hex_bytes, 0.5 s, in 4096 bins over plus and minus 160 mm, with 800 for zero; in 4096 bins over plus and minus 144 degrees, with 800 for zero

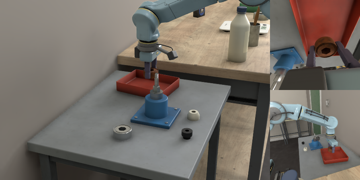R 39 486 1223, 0 100 1, 38 -1 93, 50. Camera 555, 0 41 91, 100 1 0

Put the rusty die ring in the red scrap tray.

81282388A8008008006F2
